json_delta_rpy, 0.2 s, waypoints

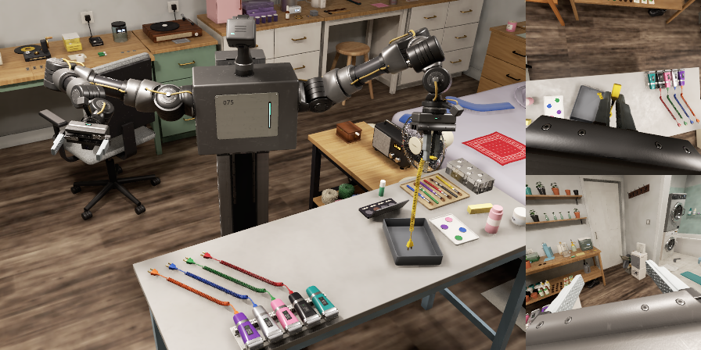R 460 -499 438, 98 -17 -7, -16 -98 13, 110. L 569 465 416, 39 -9 -92, 2 -99 11, 11. Camera 1745 -154 1159, -83 11 -54, 13 99 0

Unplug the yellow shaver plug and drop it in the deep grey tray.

{"right": {"position": {"x": 0.8, "y": 0.1, "z": -0.3}, "rotation": {"roll": 0.0, "pitch": 0.0, "yaw": -1.0}}, "left": {"position": {"x": 1.0, "y": 11.9, "z": -0.1}, "rotation": {"roll": 0.1, "pitch": 0.0, "yaw": -0.1}, "grip": 0.01}}
